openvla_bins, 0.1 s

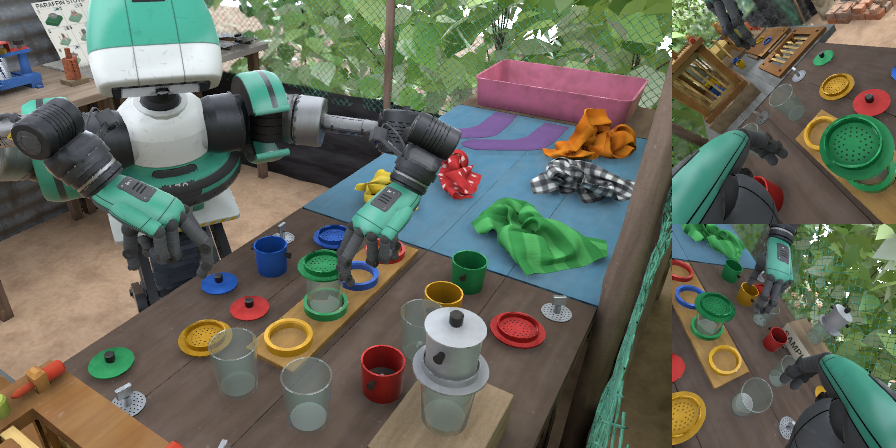R -226 53 759, 1 86 51, 100 4 -9, 81, tips 15 -1 125, 24 95 126, 6 96 126, -10 40 66, -21 39 59. L 55 64 893, 0 86 52, 78 -33 54, 84, tips 15 3 125, 24 -96 125, 6 -96 125, -10 -40 66, -22 -39 59. Base. Camera 649, -1 -86 -51

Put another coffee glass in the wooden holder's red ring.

128 128 128 128 128 128 217 128 128 128 128 128 128 128 128 128 128 128 128 128 128 128 142 135 121 127 109 117 224 128 128 128 128 128 128 128 128 128 128 128 128 128 128 128 128 128 128
